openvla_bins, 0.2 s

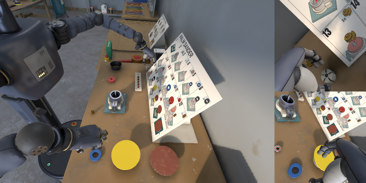R -170 194 506, -6 71 70, 78 -40 47, 60, tips 15 9 124, 24 84 126, 6 84 125, -10 40 66, -22 39 59. L 90 -217 1091, -6 71 70, -98 -19 10, 47, tips 15 -16 125, 24 -78 126, 6 -78 125, -10 -40 66, -22 -39 60. Base. Camera 656, 6 -71 -70

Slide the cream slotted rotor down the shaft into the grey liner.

128 128 128 128 128 128 160 128 128 128 128 128 128 128 128 128 128 128 128 128 128 128 128 137 137 128 128 128 125 128 128 128 128 128 128 128 128 128 128 128 128 128 128 128 128 128 128
